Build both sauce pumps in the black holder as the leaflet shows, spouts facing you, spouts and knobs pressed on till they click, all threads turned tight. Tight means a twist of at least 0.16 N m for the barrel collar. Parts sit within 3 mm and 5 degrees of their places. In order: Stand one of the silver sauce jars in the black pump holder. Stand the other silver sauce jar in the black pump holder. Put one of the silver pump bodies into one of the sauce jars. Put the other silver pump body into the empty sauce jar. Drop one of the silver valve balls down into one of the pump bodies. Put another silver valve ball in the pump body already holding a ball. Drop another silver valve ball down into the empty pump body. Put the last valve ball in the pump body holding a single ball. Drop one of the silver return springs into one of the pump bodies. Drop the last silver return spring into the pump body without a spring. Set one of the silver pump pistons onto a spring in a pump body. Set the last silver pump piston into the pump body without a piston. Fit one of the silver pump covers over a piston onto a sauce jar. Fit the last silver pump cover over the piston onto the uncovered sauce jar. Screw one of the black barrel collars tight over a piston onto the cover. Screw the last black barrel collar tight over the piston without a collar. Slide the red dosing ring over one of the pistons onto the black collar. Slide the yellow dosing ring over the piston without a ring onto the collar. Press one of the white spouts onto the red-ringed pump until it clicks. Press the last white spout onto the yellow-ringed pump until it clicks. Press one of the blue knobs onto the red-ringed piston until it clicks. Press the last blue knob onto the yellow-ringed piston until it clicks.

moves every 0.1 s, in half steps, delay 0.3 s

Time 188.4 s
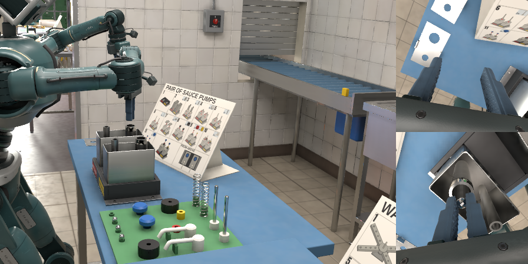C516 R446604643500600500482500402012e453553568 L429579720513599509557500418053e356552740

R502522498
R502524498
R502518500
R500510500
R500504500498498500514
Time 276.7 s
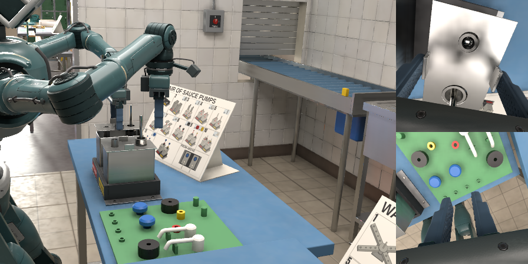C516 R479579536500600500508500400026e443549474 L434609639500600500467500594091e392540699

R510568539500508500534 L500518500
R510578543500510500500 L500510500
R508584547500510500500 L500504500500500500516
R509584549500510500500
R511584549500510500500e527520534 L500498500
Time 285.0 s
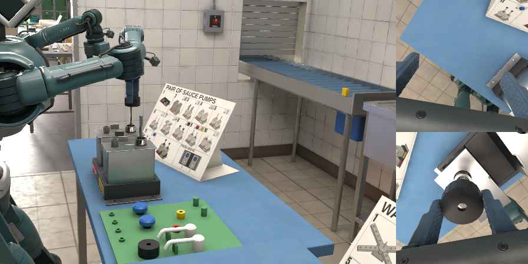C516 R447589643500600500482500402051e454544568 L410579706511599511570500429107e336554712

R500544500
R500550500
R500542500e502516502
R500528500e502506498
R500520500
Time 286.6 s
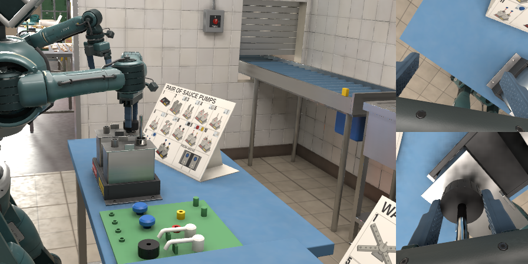C516 R447609643500600500482500402051e456553568 L410579706511599511570500429107e336553712

R502504500500578500500
R502504500500598500500
R502504500500606500500
R502504500500606500500
R502504500500608500500
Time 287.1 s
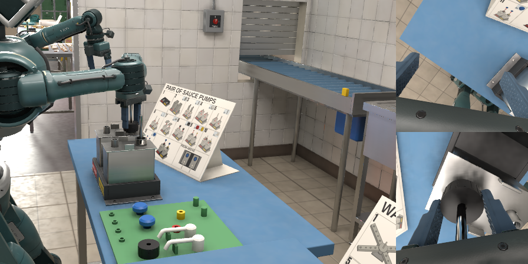C516 R446610643500600500441500419051e456554568 L410578706511599511570500429107e336553712

R502504500500608500500
R502504502500608500500
R502504502500608500500
R502504500500608500500
R502504500500606500500
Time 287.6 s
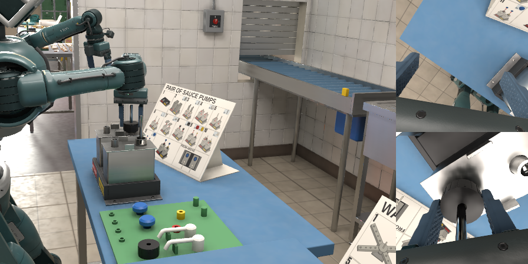C516 R446610643500600500400500506051e455552568 L410578706511599511570500429107e336553712

R502504500500608500500
R502504500500608500500
R502504500500606500500
R502504500500608500500
R504504500500610500500
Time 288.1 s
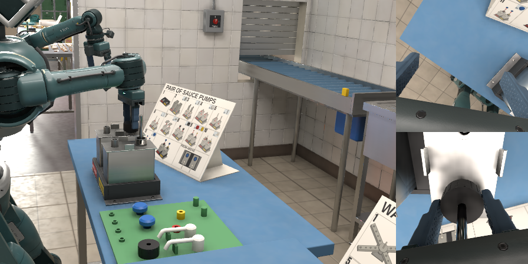C516 R446610643500600500452500588051e455551568 L410578706511599511570500429107e336553712

R504504500500608500500
R504504500502608500500
R504504500502604500500
R504504500500586500500
R504504500500566500510
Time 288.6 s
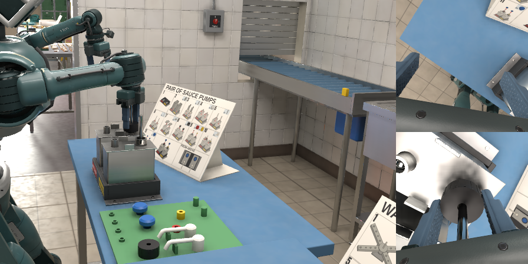C516 R446610643500600500549500587051e455549568 L410578706511599511570500429107e336553712

R502504500500538500509
R502502500
hold
R500498500500496500500
R500500500500474500500
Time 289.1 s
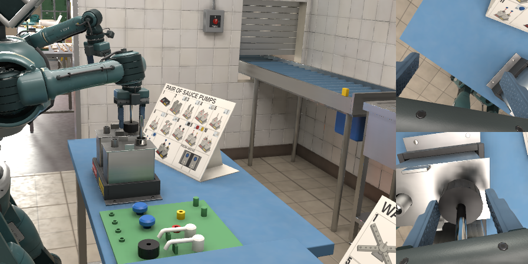C516 R447611643500600500590500544060e455548568 L410579706511599511570500429107e336553712

R502500500500446500500
R502500500500416500500
R500500500500396500500
R500500500500388500500
R500500500502386500500
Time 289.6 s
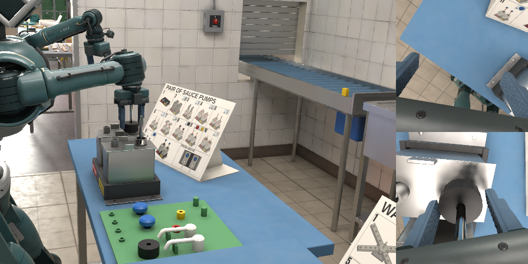C516 R447611643500600500573500568060e455549568 L410578706511599511570500429107e336553712

R500500500502384500500
R500500500500384498500
R500500500500384498500
R498500500500384500500
R500500500500386500500
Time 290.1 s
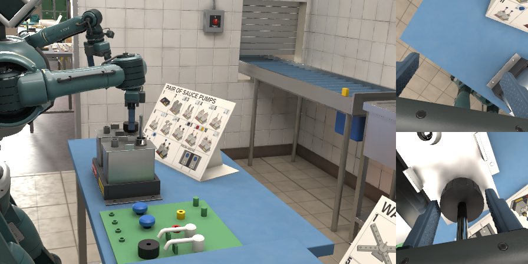C516 R447611643500600500475500597060e455551568 L410578706511599511570500429107e336553712

R500500500500386500500
R500500500500384500500
R500500500500384500500
R500500500500386500500
R500500500500386500500
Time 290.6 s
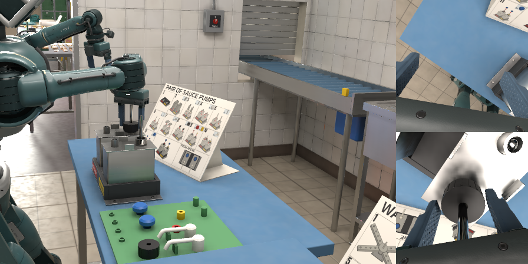C516 R447611643500600500403500522060e455552568 L410578706511599511570500429107e336553712

R500500500500386500500
R500500500500386500500
R500500500500386500500
R500500500500386500500
R500500500500384500500
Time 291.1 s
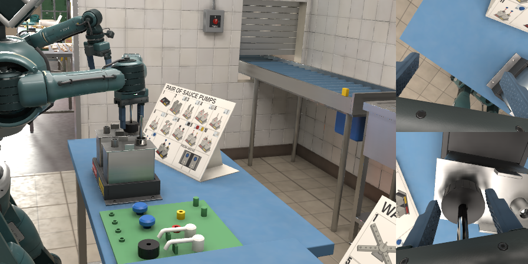C516 R447611643500600500435500424060e455554568 L410578706511599511570500429107e336553712

R500498500500384500500
R500498500500386500500
R500500500500384500500
R500500500500384500500
R500500500500390500500
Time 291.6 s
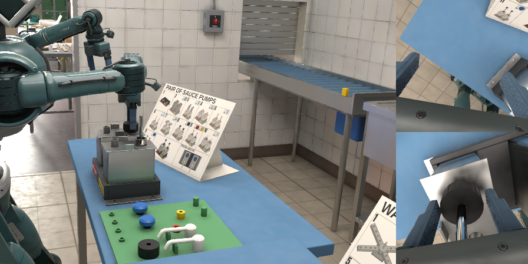C516 R447610643500600500537500407060e456555568 L410578706511599511570500429107e336553712

R500500500500408500500
R500500500500430500486
R500500500500462498500
R500500500500488498500
hold
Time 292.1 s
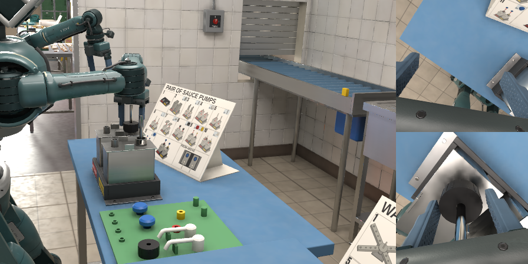C516 R447610643499600500598501479059e456555568 L410578706511599511570500429107e336553712

R504500500500500500500
R502500500500500500494
R502500500
hold
hold
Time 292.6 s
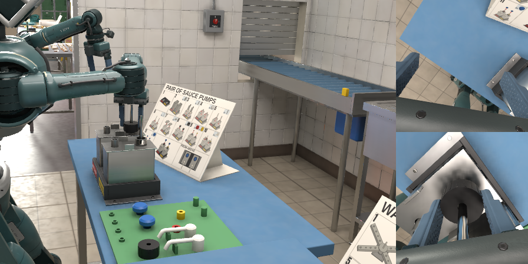C516 R447610643499600500600501490051e456556568 L410578706511599511570500429107e336553712

R502502500500528498500
R502504500500558498500
R502504500500584500500
R502504500500604500500
R502504500500614500500
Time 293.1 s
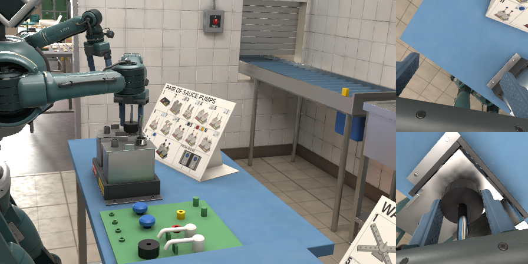C516 R447610643500600500597500476051e456555568 L410578706511599511570500429107e336553712

R502504500500616500500
R502504500500618500500
R502504500500618500500
R502504500500616500500
R502504500500616500500
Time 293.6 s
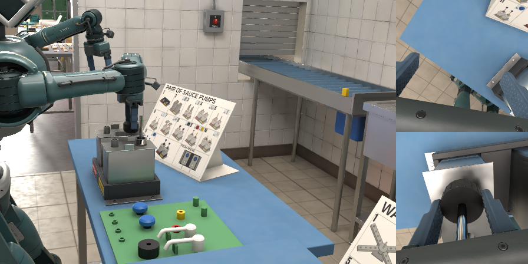C516 R447610643500600500533500406051e456555568 L410578706511599511570500429107e336553712

R500504500500616500500
R500504502500616500500
R500504502500616500500
R502504502500616500500
R502504502500618500500
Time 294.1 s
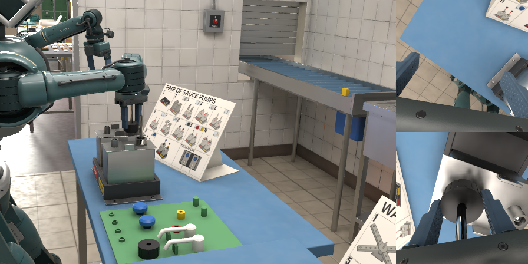C516 R447611643500600500431500427051e456554568 L410578706511599511570500429107e336553712

R502504502502618500500
R500504502502616498500
R500504502500616498500
R502504502500618500500
R502504500500616500500
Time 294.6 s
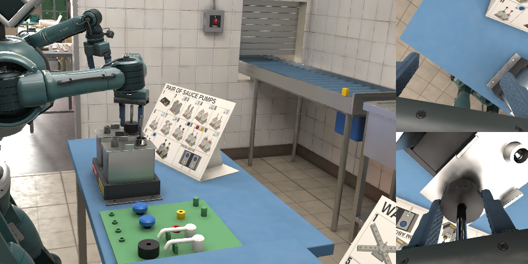C516 R447611643499600500404499528051e455553568 L410578706511599511570500429107e336553712

R502504500500616500500
R502504500500616500500
R502504502500616500500
R502504502500616500500
R502504500500618500500
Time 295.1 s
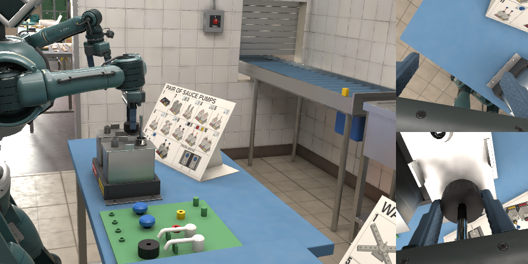C516 R447611643500600500480500598051e455552568 L410578706511599511570500429107e336553712

R502504500502614500500
R502504500502594500500
R502504500500572500510
R502504500500540500500
hold
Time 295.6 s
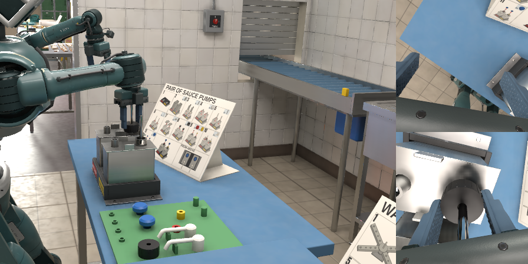C516 R447611643500600500576500565051e455550568 L410578706511599511570500429107e336553712

R500500500
R500500500500496498500
R500500500500474500500
R500500500500446500500
R502500500500418500500
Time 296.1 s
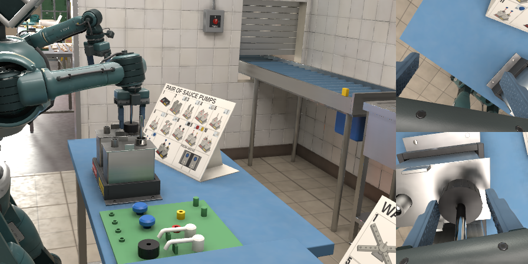C516 R447611643500600500589500545061e455549568 L410578706511599511570500429107e336553712

R500500500500396500500
R500498500500388500500
R500498500500384500500
R500500500500384500500
R500500500500384500500
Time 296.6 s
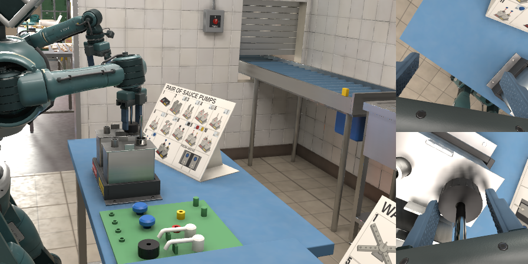C516 R447611643500600500539500592061e455550568 L410578706511599511570500429107e336553712

R498500500500386500500
R498500500502386500500
R500500500502384500500
R502500500500386500500
R500500502500386500500
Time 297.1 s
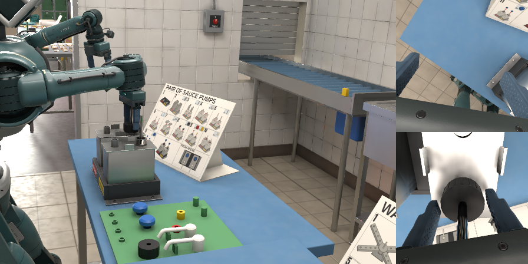C516 R447611643500600500437500577061e455552568 L410578706511599511570500429107e336553712

R498500502500386500500
R500500500500384500500
R500500498500384500500
R500500500500386500500
R500500500500386500500
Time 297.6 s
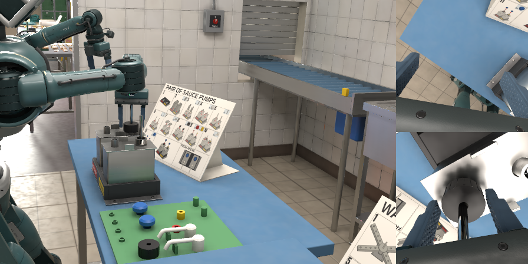C516 R447611643500600500402500479061e455554568 L410578706511599511570500429107e336553712

R500500500500384500500
R500500500500384500500
R500498500500386500500
R500498500500386500500
R500500500500384500500
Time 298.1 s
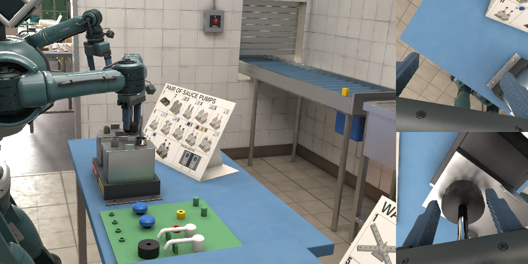C516 R447611643500600500473500404061e456555568 L410578706511599511570500429107e336553712

R500500500500384500500
R500500500500386500500
R500500500500390500500
R500500500500406500500
R500500500500430500486
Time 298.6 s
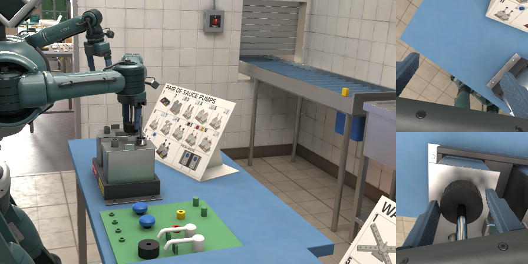C516 R447611643500600500573500432061e456555568 L410578706511599511570500429107e336553712

R500500500500462500500
hold
hold
hold
R502500500500500500495
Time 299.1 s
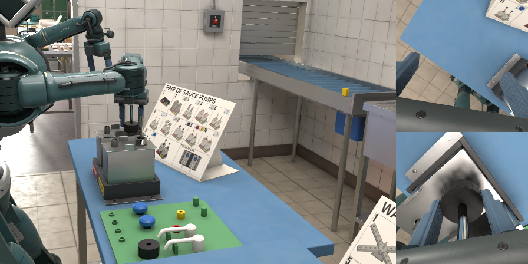C516 R447610643500600500599500490050e456556568 L410578706511599511570500429107e336553712

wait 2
R502502500500526500500
R502504500500558500500
R502504500500586500500
R502504500500604500500
R502504500500612500500
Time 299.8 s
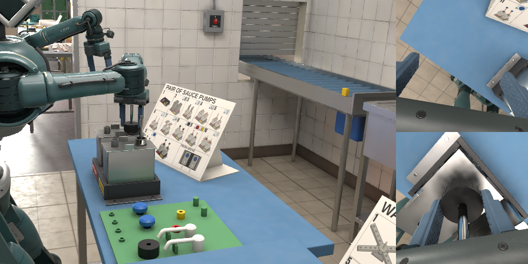C516 R447610643499600500597501476050e456556568 L410578706511599511570500429107e336553712

R502504500500616500500
R502504500500616500500
R502504500500618500500
R502504500500616500500
R502504500500616500500
